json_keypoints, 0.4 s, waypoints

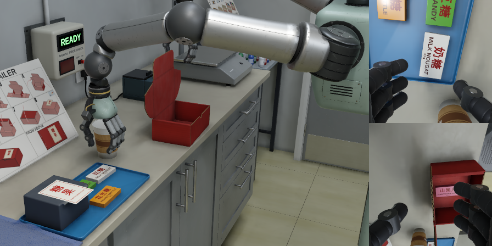R 693 -213 1135, -4 25 -97, -100 -9 2, 56, tips 0 -37 145, 23 36 147, 0 36 147, -23 36 147. L 667 346 1008, -1 0 -100, 100 7 -1, 55, tips 0 37 145, 23 -35 147, 0 -35 147, -23 -36 147. Base. Camera -88 1413 1598, 39 -84 -37, -90 -43 2
{"right": {"points": [698.2, -243.2, 1251.5, 731.0, -209.5, 1134.7, 655.5, -216.2, 1136.2], "thumb": [0.0, -37.5, 145.1], "index": [23.0, 36.3, 146.7], "middle": [0.0, 36.0, 146.9], "ring": [-23.0, 36.4, 146.7]}, "left": {"points": [667.9, 345.3, 1128.2, 704.1, 348.3, 1007.8, 629.3, 343.1, 1008.6], "thumb": [0.0, 37.3, 144.9], "index": [23.0, -35.3, 146.7], "middle": [0.0, -35.4, 146.7], "ring": [-23.0, -35.9, 146.7]}, "base": [0.0, 0.0, 0.000]}

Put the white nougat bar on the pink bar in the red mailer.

{"right": {"points": [697.8, -243.7, 1251.2, 730.6, -209.8, 1134.5, 654.9, -216.5, 1136.0], "thumb": [0.0, -37.5, 145.0], "index": [23.0, 35.6, 146.7], "middle": [0.0, 35.6, 146.7], "ring": [-23.0, 36.7, 146.7]}, "left": {"points": [672.6, 352.5, 1071.8, 709.5, 353.8, 951.5, 633.8, 354.7, 952.1], "middle": [0.0, -35.1, 146.7], "ring": [-23.0, -36.2, 146.7]}, "base": [-0.1, 0.0, 0.000]}
